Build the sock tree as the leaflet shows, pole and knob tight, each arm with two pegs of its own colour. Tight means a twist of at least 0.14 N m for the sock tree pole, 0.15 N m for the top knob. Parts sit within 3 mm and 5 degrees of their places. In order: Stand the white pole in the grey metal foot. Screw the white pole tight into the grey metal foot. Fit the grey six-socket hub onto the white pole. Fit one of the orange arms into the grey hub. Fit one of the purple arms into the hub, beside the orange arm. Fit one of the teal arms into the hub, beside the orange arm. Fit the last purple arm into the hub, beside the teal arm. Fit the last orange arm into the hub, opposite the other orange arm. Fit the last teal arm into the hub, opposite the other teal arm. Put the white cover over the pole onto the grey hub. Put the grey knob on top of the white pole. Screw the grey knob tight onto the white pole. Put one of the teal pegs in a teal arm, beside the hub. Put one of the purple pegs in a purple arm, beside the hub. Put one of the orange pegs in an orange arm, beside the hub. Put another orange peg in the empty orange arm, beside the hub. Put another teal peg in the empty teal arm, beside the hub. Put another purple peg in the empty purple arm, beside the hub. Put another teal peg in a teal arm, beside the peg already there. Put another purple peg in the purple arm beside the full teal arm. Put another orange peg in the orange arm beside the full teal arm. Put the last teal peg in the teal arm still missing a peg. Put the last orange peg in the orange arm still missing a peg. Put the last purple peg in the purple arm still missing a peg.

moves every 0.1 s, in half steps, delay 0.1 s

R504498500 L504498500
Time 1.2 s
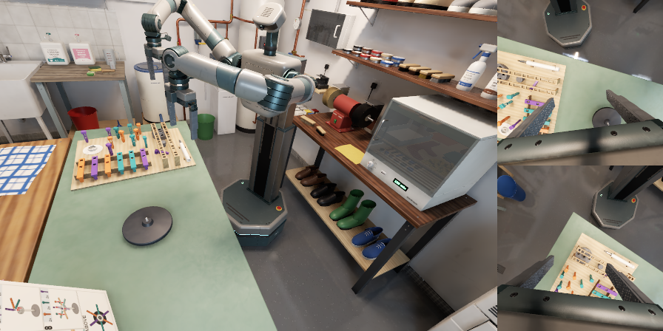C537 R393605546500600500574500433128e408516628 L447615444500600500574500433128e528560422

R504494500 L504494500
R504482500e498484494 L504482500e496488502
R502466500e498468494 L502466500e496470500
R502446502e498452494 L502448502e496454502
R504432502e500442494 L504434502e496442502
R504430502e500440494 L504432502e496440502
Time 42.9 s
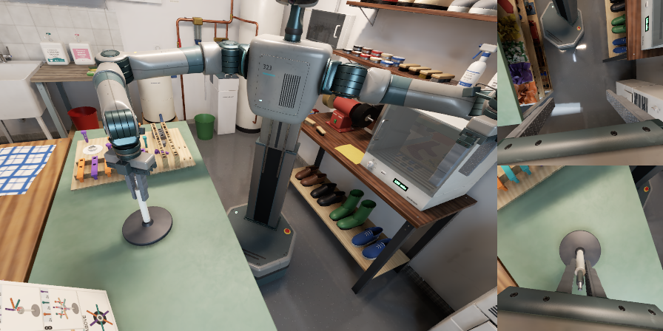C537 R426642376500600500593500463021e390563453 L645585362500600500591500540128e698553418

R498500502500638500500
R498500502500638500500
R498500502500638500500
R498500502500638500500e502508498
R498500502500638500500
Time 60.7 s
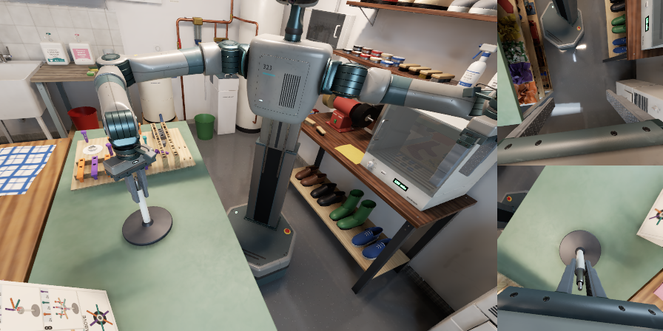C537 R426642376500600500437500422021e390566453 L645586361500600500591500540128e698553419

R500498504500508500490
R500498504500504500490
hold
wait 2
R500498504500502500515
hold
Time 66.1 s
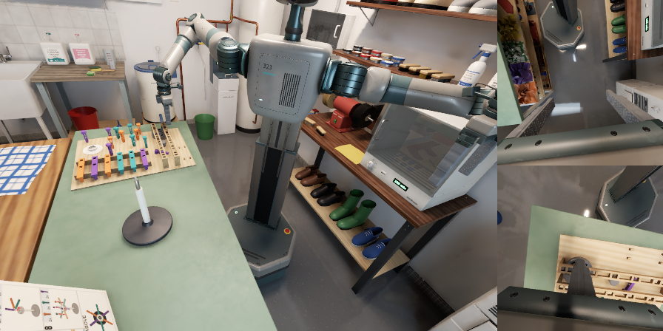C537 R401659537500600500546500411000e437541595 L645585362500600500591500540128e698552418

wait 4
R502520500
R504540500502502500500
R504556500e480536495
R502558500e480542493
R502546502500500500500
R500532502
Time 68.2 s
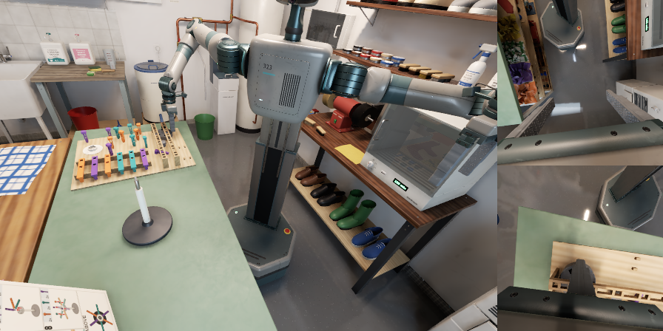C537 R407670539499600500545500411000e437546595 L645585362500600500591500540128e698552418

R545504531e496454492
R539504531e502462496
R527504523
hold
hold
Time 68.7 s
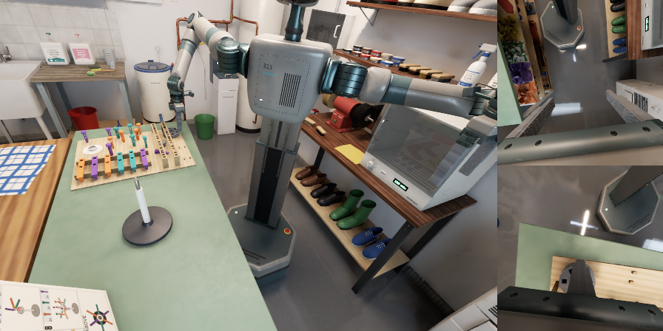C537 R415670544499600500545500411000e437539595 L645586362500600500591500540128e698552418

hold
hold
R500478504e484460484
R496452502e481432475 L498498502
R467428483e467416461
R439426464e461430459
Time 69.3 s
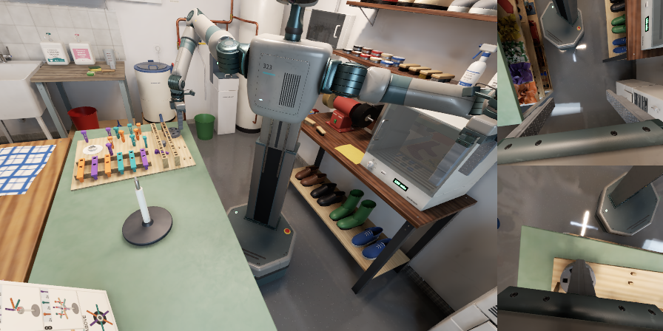C537 R415666544500600500545500411000e435531592 L645585362500600500591500540128e698552418

R431448458e455462461
R441478466500500500540e459490471
R463498479500500500540e474504485
R480504491500500500540
R494502498500500500540
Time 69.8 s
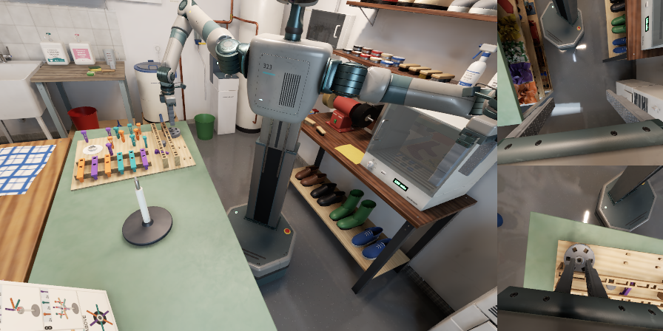C537 R404659537500600500545500411049e428527587 L645585362500600500591500540128e698552418

R500498500500500500540
R502498502500500500532
hold
hold
hold
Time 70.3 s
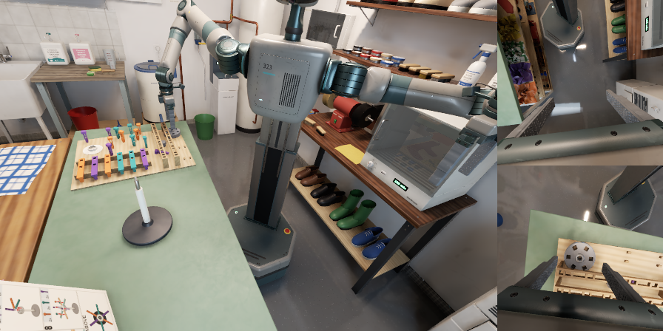C537 R404659538500600500545500411110e428527586 L645585362500600500591500540128e698552418

hold
R500500500
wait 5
R500522502498500500500
R498544504
R498562504e478548499
R498568504
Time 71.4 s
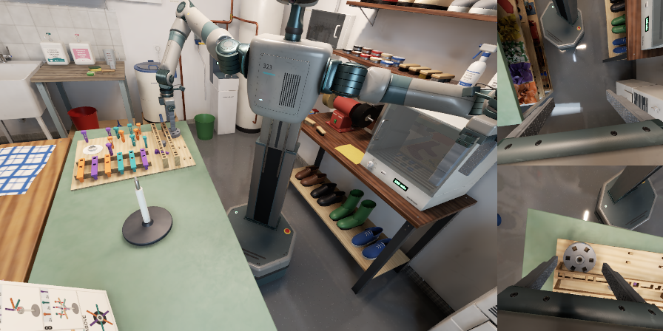C537 R404664538500600500545500411110e426531586 L645585362500600500591500540128e698552418

R500566502
R500560502
R500542500
hold
hold
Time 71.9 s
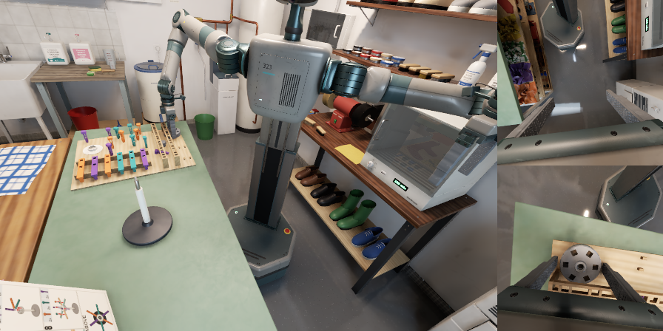C537 R404675538500600500545499411110e421539584 L645585362500600500591500540128e698552418

R500500500500500502477
hold
hold
hold
hold
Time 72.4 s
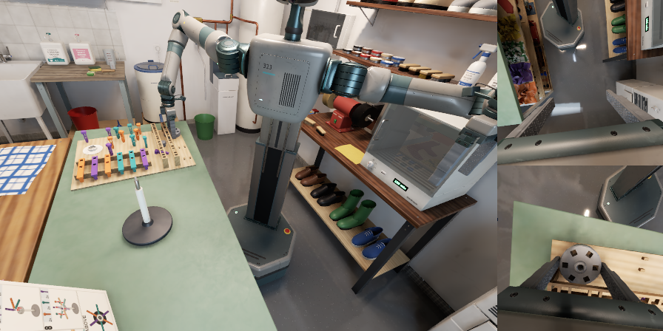C537 R404675538500600500545500411095e421540585 L645585362500600500591500540128e698552418

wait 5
R502500502
hold
hold
hold
hold
R514498510
R528494515
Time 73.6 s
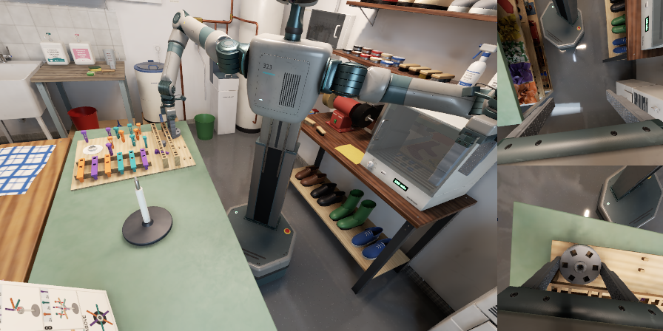C537 R404675538500600500545500411095e422539585 L645585362500600500591500540128e698552418

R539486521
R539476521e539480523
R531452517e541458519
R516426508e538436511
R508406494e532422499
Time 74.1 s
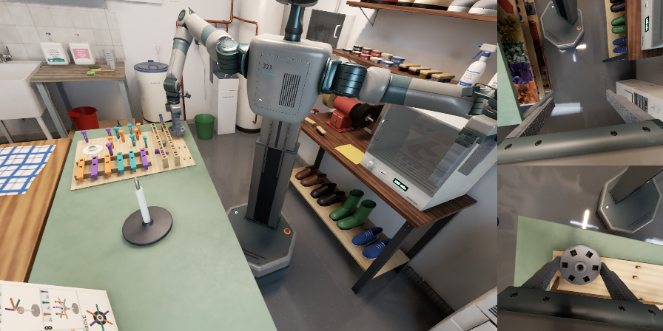C537 R411669541499600500545500411095e429534589 L645585362500600500591500540128e698552418

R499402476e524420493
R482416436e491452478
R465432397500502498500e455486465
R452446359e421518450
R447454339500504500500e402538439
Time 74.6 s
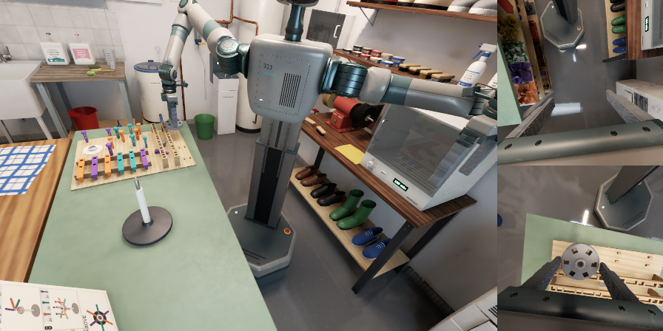C537 R407652528500600500544500410096e426525584 L645585362500600500591500541128e698552418

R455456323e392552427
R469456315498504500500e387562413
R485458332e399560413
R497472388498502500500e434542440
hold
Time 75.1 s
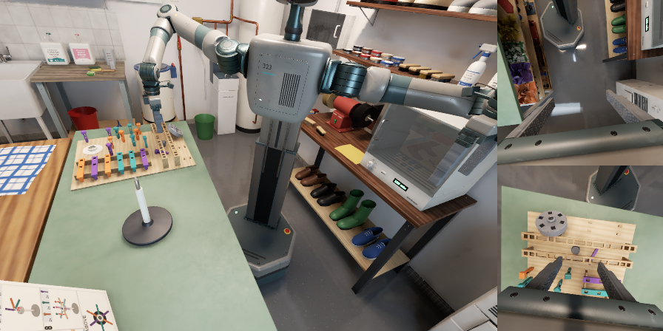C537 R400644495500600500542500409087e405536569 L644585361500600500591500540128e698552418

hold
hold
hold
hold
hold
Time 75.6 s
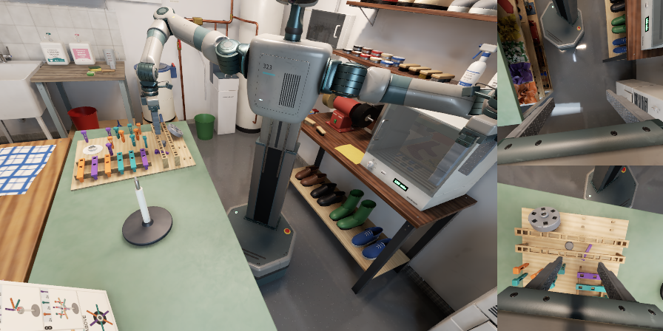C537 R401644493500600500542500409087e404537568 L645585362500600500591500541128e698552418

R500500502500500500525
hold
L502498504
hold
hold
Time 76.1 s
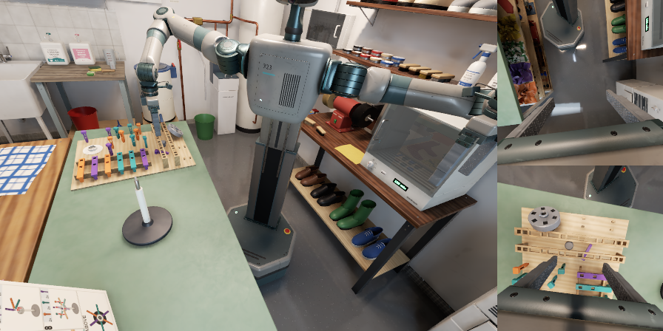C537 R401644493500600500542500409112e404537568 L645585362500600500591500540128e698552418

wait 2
B500502496
B502505485
B503511469
B505516455
B507521443
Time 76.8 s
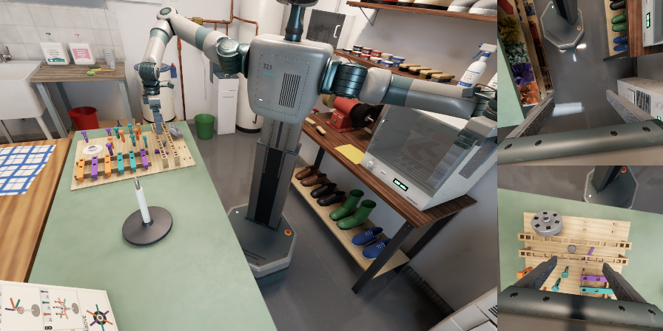C537 R403644500500600500537500407112e414537576 L639585355500600500594500535128e695552404

R504496498 B509524433
B509526427
B509526425
B509526426
B509525430
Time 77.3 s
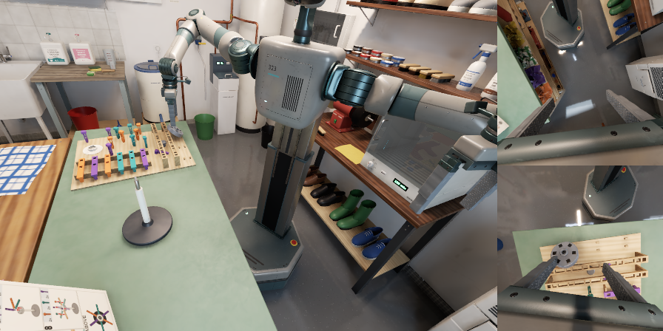C537 R419644526500600500513500401112e448537598 L612585327500600500599500511128e677552360

B508522438
B506517449
B504512463
B502507479
hold
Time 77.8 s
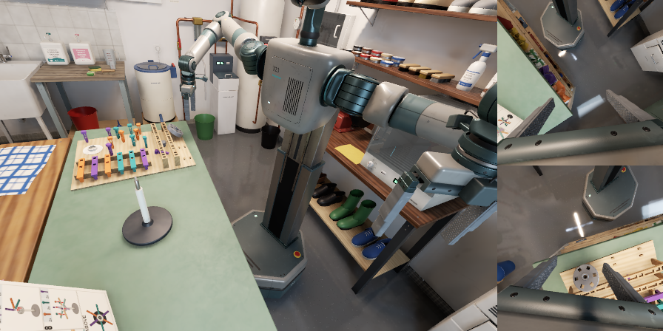C537 R434644542500600500494500400112e473537607 L587586311500600500600500492128e659552336

hold
hold
hold
hold
R502498500
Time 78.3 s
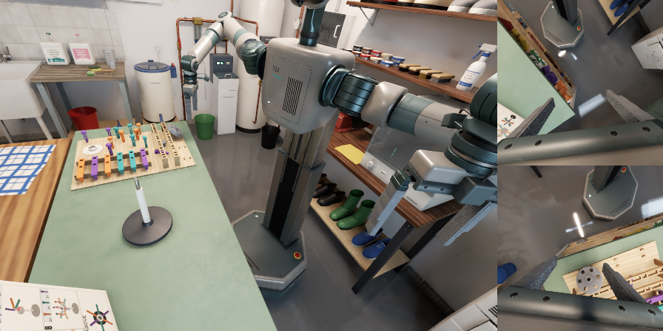C537 R434644543500600500494500400112e473537607 L586585312500600500600500492128e659552336

hold
hold
hold
R466504511501486518503
R430510518499472538500
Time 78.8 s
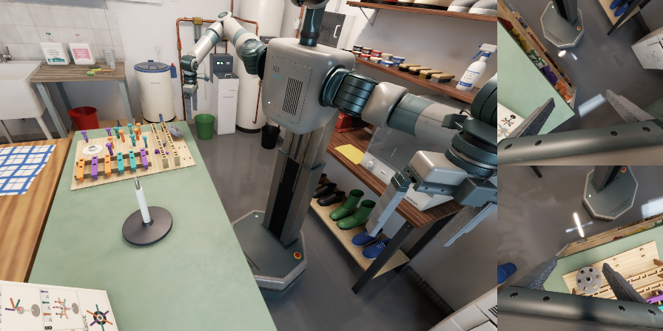C537 R432644544496600500497500400115e473537607 L586585312500600500600500492128e659552336

R409518521498460554500
R412524517494456560500e543506517
R428528504492456560500e551526523
R448530488488454560500
R473532469484454560500
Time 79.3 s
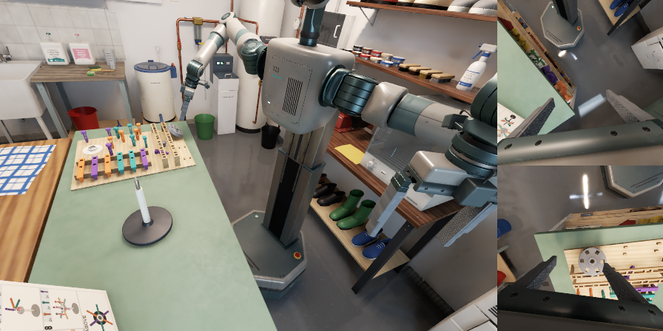C537 R416650545459590488527500404115e480539610 L586585312500600500600500492128e659553336

R497532454480456557500
R515536450481464545500
R521536455487476530500
R517528471492486516500
hold
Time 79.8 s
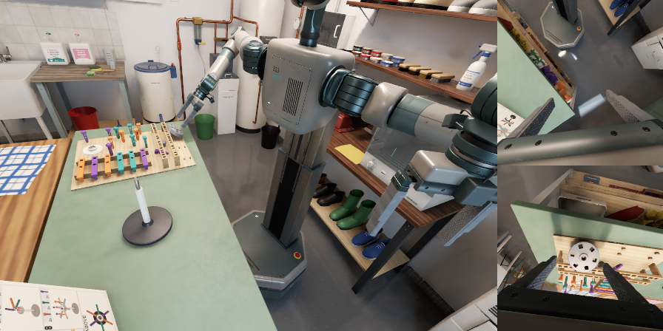C537 R417656537442576471545500411115e494556615 L586585312500600500600500492128e659553335

R504506496
hold
hold
hold
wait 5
R488514494
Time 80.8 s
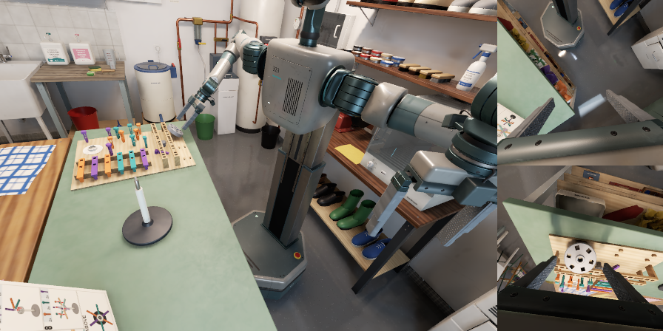C537 R418657537442575470546500411115e495557615 L586585312500600500600500492128e659553335

R476530489
R465544483
R461548481
R463546481
R468542485
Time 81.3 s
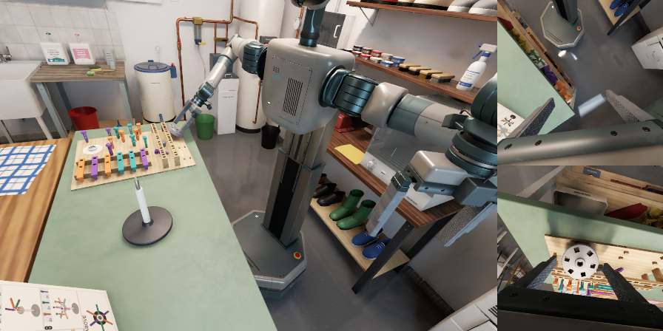C537 R412665533442575470546500411115e487565613 L586585312500600500600500492128e659553335

R480528491
hold
hold
R500500500500500500472
hold
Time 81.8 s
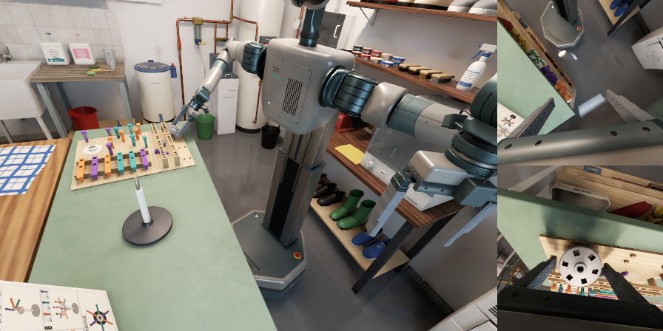C537 R409668532442575470546500411095e483568612 L586585312500600500600500492128e659553335

hold
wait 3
R506478502 L481504521504494502460
R510454506 L459508539510488502460
R510420506 L442510556514482504460
R504398506500502500500 L436512560516480504460
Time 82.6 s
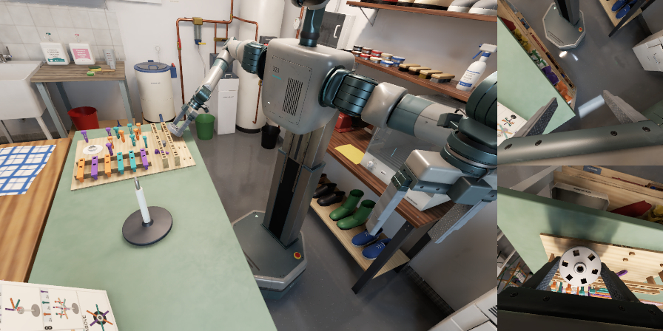C537 R410664532442576470546500411095e484563612 L582586315499600503600501495088e657552334

R488390508502512496500e508424504 L436512562518480503460e477494483
R470398507504526492500 L432514564518478503470
R448416496506544484500 L416516580524474503500
R435436476505560478500 L395520597528468501500
R443448452505570472500 L377522612532464501500
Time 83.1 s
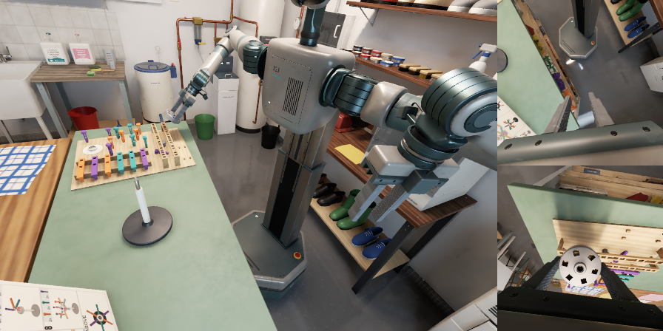C537 R405645533442579480532499405095e478552611 L568589328496599515599502512044e648550327

R462452435503576470500 L369522616534462501500
R494450424501576468500 L369524620536462499500e409488455
R524446421499576470500 L371522620536462499500
R540444425497576470500 L375522622538462497500
R540444429493578470500 L375520622538462495500
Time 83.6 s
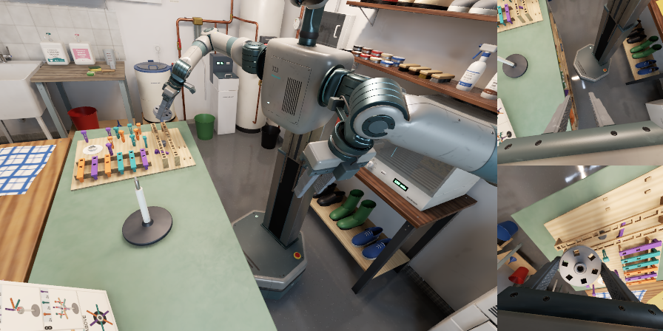C537 R401634518460591509475499403095e447556594 L539595354490592538592494539044e628548318

R524446431489578470500 L373522620538462493500
R508448430485578472500 L371520620538464491500e379514467
R496448428481578475500 L369520620538466491500e375512474
R492448428479578477500 L371520620540466489500
R492450432477578481500 L371520618540468487500
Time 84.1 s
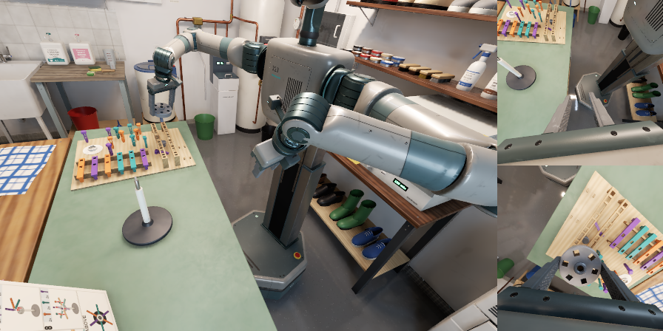C537 R403625506484598514432500426095e430554578 L516599375486582555580477555044e603550311

R492456440475576483500 L371518618540468487500
R494464448476570487500 L371518616540470485500e364540500
R495474458476562491500 L371518618540470485500e360542510
R497482474484542494500e502492498 L371518618540472483500
R500490488490524496500 L371518616539472481500
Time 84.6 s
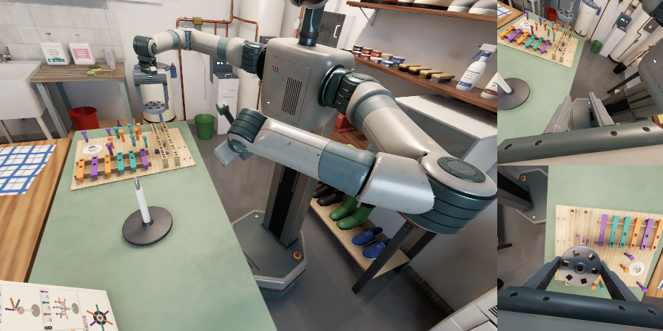C537 R402618494499600502405500468095e427553574 L490603398482567572564452560044e575557312

R502494496 L371518616541474479500
L371520614541474479500
L371518612541476479500
L371518612541478477500
L373516612541480477500
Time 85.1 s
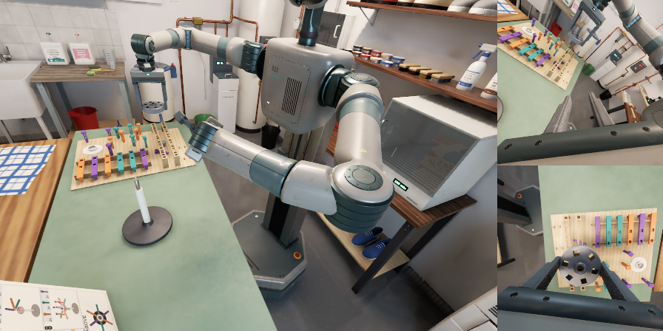C537 R401618493501600499403500474095e428552575 L464607422478548585544427552044e548571321

L371518614541482475500
L371516612541484475500
L371516612541486475500
L373516610541486473500
L377516608541488473500
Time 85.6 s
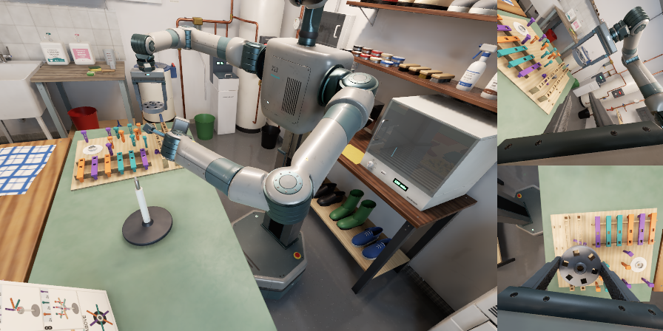C537 R401618493500600500403500474095e428552575 L438611444476526593524408532044e525590341

L393514593535490477500
L412512577529492481500
L428508562524494485500
L436508556522494485500
L436508554522496485500
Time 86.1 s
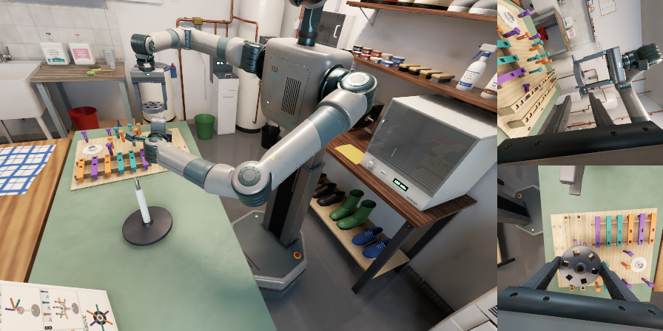C537 R401618494500600499403500474095e428552574 L418614462475509596508401511044e512602363

L440508554520496487500
L457504539516498492500
hold
hold
hold
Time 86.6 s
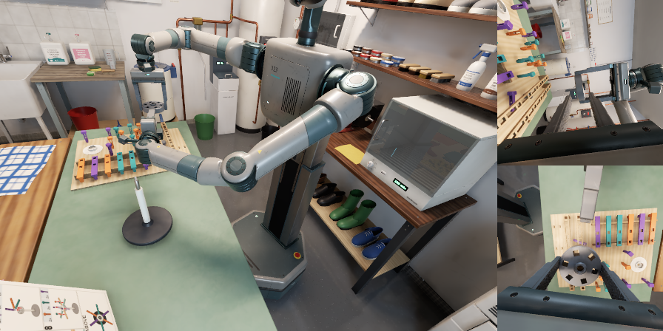C537 R401618494501600499403500474095e428552574 L408615470474500597500400500044e506606376

L504498498
hold
hold
hold
R504496500 L506498502
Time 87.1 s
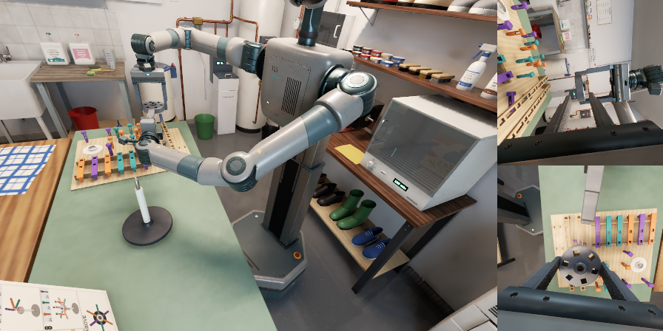C537 R401618493500600499403500474095e428552574 L408615470473500596500400500044e506606376

hold
R506494500
hold
hold
L504496500
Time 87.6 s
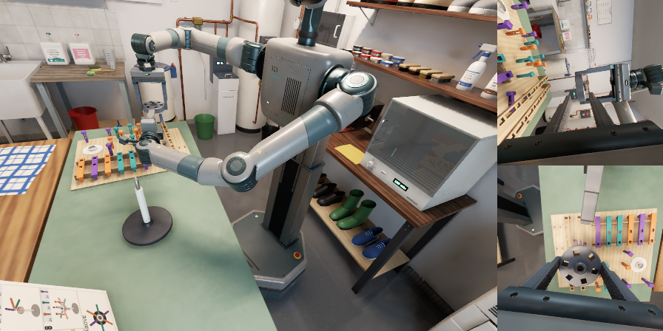C537 R401617494500600499403500474095e428552575 L408615470473500596500400500044e506606376

hold
L502496506
L499496520498500498500
L493496536
L487494550498502498500
L486494558
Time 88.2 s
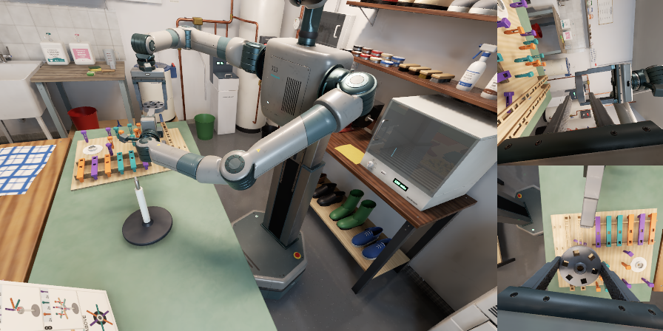C537 R401617493500600500403500474095e428552575 L406615476474501597499400501044e504605379

L486496560
L488496558
L490498552
L493498540500498500471
hold
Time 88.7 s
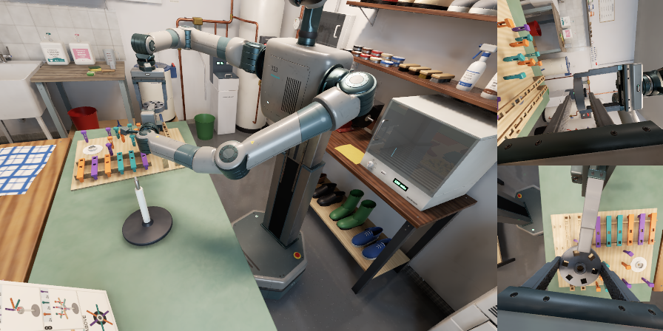C537 R401617494501600499403500474095e428552575 L403615486475501597499400501032e500604389

L502498510
hold
hold
hold
R504498496500500500519
hold
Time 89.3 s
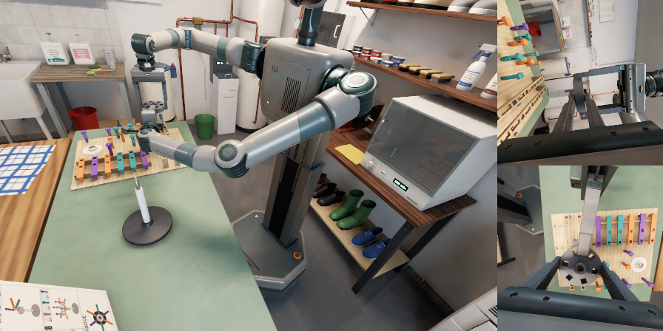C537 R401617494501600500404500474114e428552575 L403615487474501597499400501024e500604389

L502496502500500500500
hold
R504484500
R504460500
R504430500
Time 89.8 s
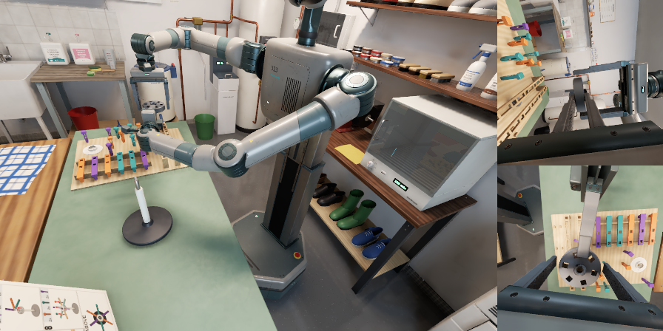C537 R401616493501600500404501474114e427552574 L403615487474501597499400501024e499604390

R504408500
R504400500
R504406500
R504428500
hold
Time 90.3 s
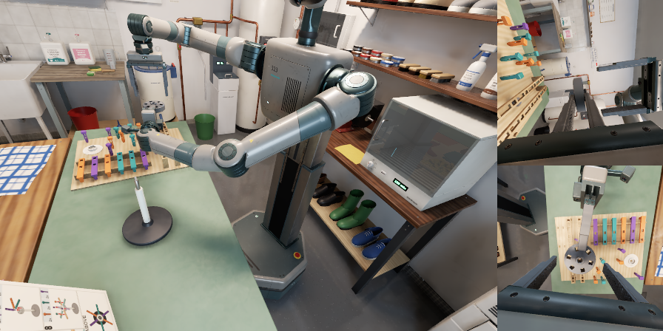C537 R401598494500600500404500474114e427549573 L403615487474501597499400501024e499604390

R504480500
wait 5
R504498498
hold
hold
hold
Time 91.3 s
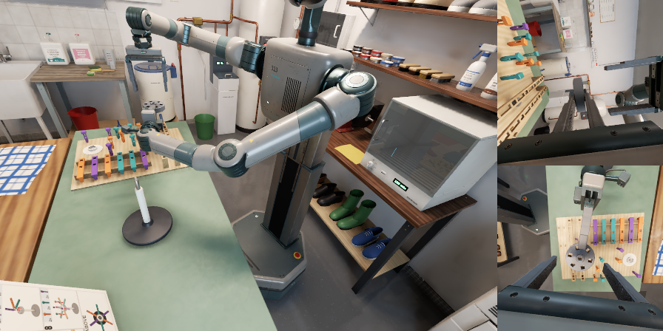C537 R401596493501600500404501474114e426548572 L403615487474501597499400501024e499604390

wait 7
L506496500
L506494500
hold
hold
hold
R504514500500478502496
R504530500500456502500
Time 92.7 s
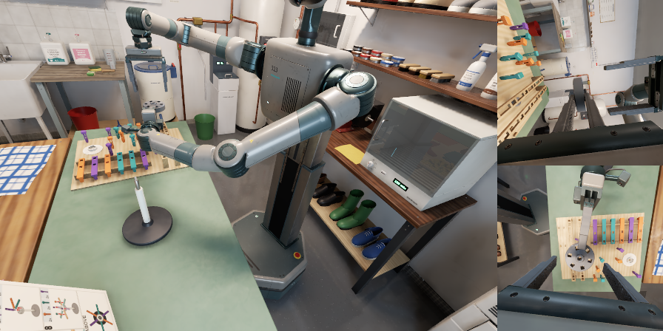C537 R401596493501600500404501473114e426548572 L403614487474501597499400501024e500604389

R504544500500452502500
R504546500500462500500
R504534500
R504518500500490500500
hold
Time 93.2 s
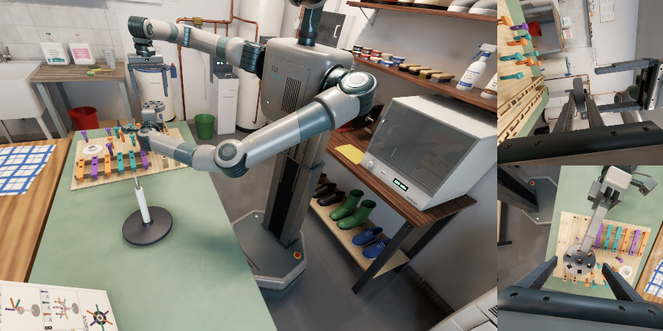C537 R401605493500600500413500450110e427550573 L403615487474501597499400501024e500604389

L506496498
hold
hold
hold
hold
